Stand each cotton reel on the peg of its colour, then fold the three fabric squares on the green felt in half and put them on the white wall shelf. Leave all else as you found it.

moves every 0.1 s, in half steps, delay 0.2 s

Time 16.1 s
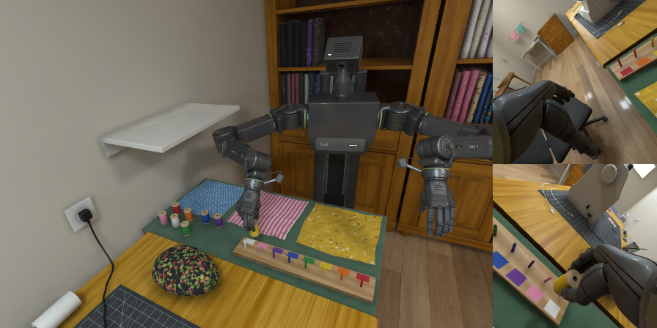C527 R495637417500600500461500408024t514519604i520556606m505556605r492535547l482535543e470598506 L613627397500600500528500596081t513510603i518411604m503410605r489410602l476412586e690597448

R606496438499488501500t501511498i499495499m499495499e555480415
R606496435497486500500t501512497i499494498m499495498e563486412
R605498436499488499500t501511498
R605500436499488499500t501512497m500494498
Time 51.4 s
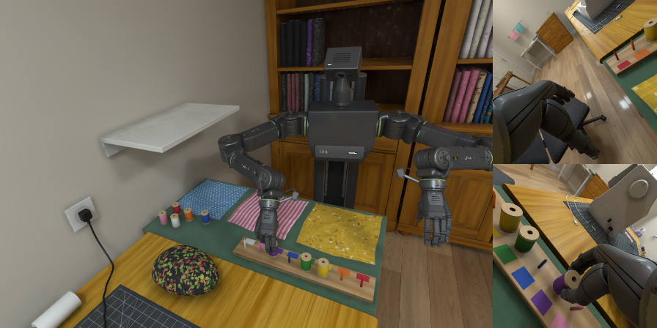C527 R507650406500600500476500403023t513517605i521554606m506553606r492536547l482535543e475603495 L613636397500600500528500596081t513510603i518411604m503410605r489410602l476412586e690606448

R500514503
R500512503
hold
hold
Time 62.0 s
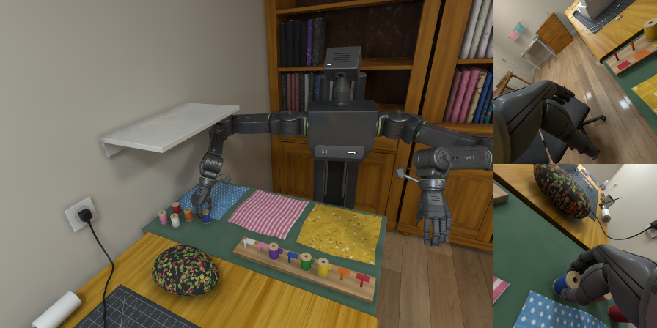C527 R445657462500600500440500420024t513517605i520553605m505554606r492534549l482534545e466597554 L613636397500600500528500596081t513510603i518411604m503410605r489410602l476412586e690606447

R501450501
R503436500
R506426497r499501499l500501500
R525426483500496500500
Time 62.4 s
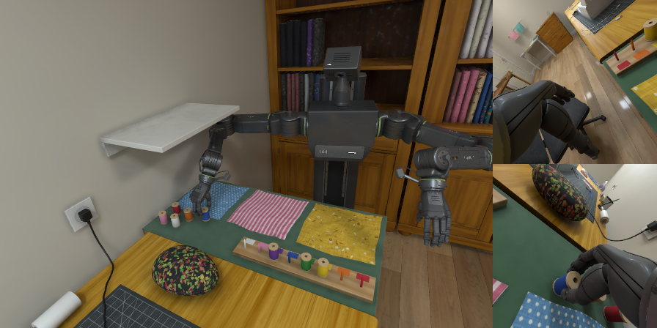C527 R445653462500600500440500420024t513517605i520553605m505554606r492535548l482534543e466597555 L613636397500600500528500596081t513510603i518411604m503410605r489410602l476412586e690606447

R545436464500494500500
R570456444500490500500
R585474430500486500500
R595484423500484500500
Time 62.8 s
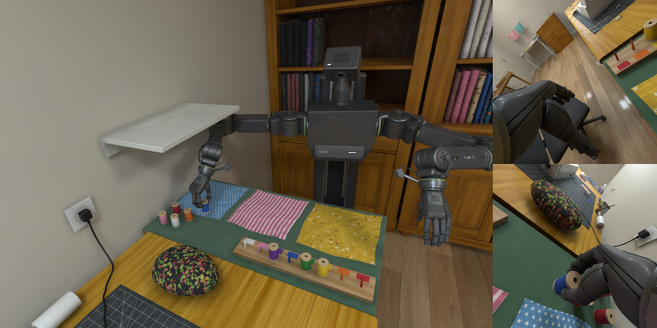C527 R447642460500600500441500419024t513517605i520553605m505554606r491536547l482535543e466596554 L613636397500600500528500596081t513510603i518411604m503410605r489410602l476412586e690606447

R600490419500482500500e489504415
R601494418500482500500e493502409 Le499494499
R603494417500482500500
R601496418500482500500
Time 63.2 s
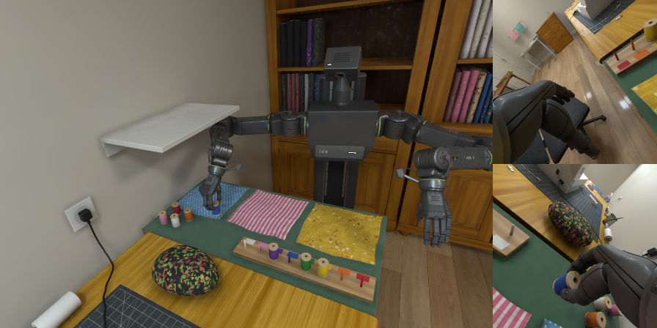C527 R462639447500600500449500414024t513517605i520553605m505554606r491536547l482535543e463597541 L613636397500600500528500596081t513510603i518411604m503410605r489410602l476412586e690605448

R603494417499482499500
R601494418499482499500
R604494418499482499500
R602494419499482501500e524500393
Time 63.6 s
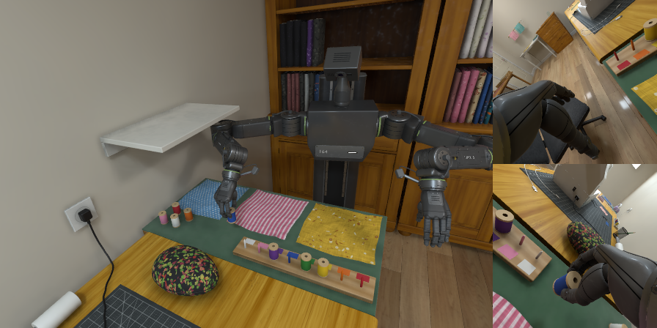C527 R475638436500600501456501410024t513517605i520553605m505554606r491536547l482535543e464598529 L613636397500600500528500596081t513510603i518411604m503410605r489410602l476412586e690605448

R601494418499484501500e530498394
R601494418499482501500e537496393
R601494418499482499500e543500396
R598494421499482499500e547498400
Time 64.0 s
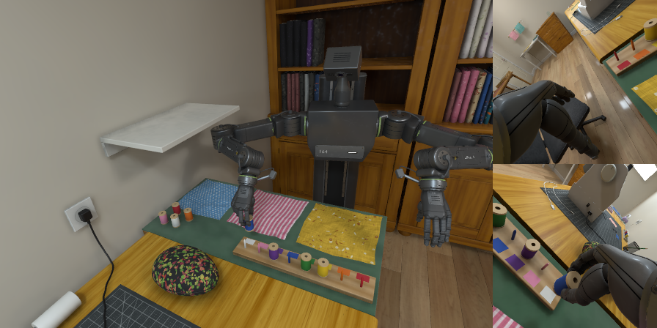C527 R491638423500600501465501406024t513517605i520553605m505554606r491536547l482535543e467598514 L613636397500600500528500596081t513510603i518411604m503410605r489410602l476412586e690605448

R594494425499484499500
R586496431499488501500
R578498440499492501500i498492497m500491497
R563508450
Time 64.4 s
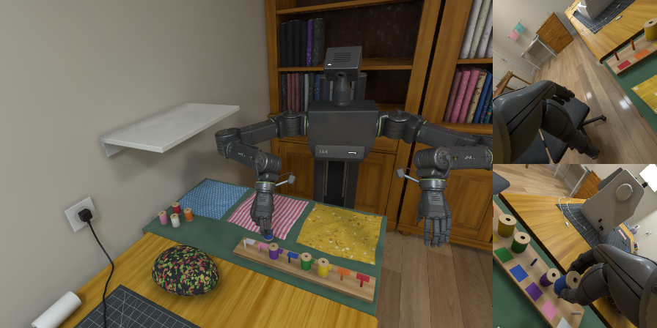C527 R506637410500600501473501404024t513517605i520553605m505554606r491536547l482535543e473598498 L613636397500600500528500596081t513510603i518411604m503410605r489410602l476412586e690605448

R550518462
R531526477
R519526488
R507518496
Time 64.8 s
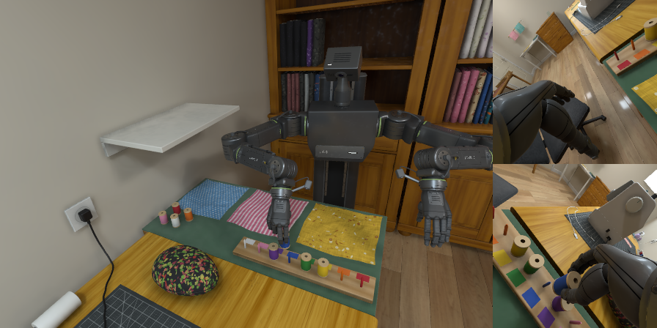C527 R516638401500600501477501403024t513517605i520553605m506554606r491536547l482535543e480598488 L614636397500600500528500596081t513510603i518411604m503410605r489410602l476412586e690605448

R503510500
hold
hold
hold
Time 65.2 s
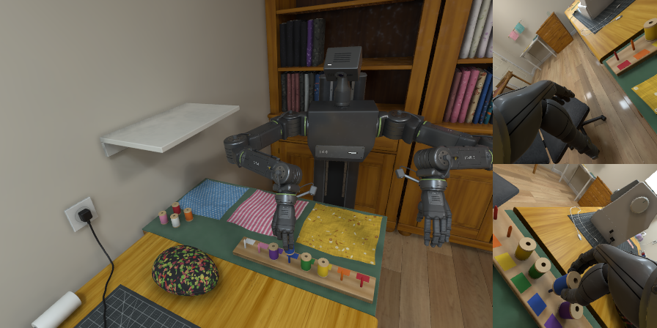C527 R519641400500600500477500403024t513517605i520553605m506554606r491536547l482535543e482600486 L613636397500600500528500596081t513510603i518411604m503410605r489410602l476412586e690605448

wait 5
R497500503
R497502503
R497504503
R497508503
R499510501
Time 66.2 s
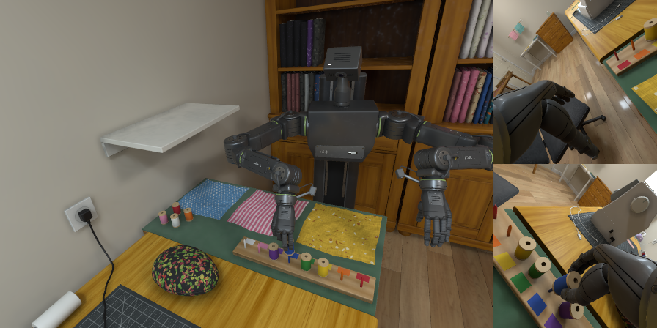C527 R518642400500600500477500403024t513517605i520553605m506554606r491536547l482535543e482600486 L613636397500600500528500596081t513510603i518411604m503410605r489410602l476412586e690605448

R500512503
R500514503
R500514503
R500514503
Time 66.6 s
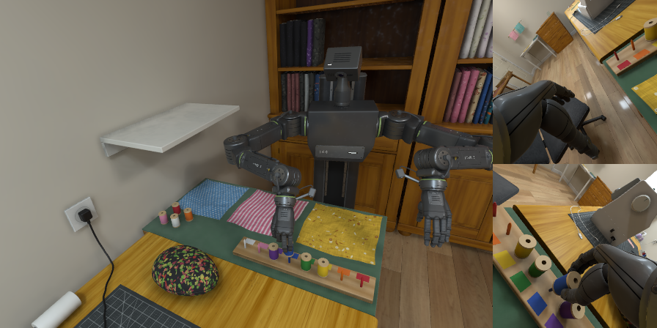C527 R518643400500600500477500403024t513517605i520553605m506554606r491536547l482535543e482601486 L613636397500600500528500596081t513510603i518411604m503410605r489410602l476412586e690605448

R500514503
R501514501
R501514501
R501514501
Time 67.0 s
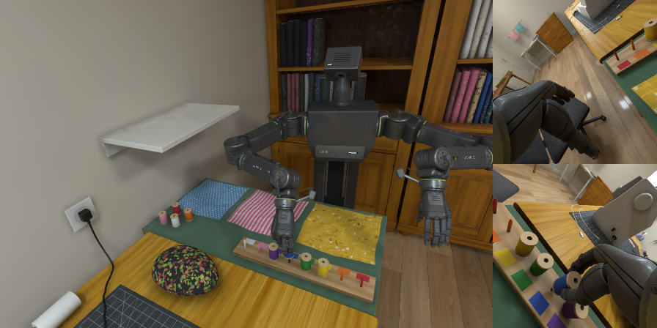C527 R518646400500600500477500403024t513517605i520553605m506554606r491536547l482535543e482602487 L613636397500600500528500596081t513510603i518411604m503410605r489410602l476412586e690605448

R500514503t502518496i499493498m499491497
R500514503
R500514503
R500514503
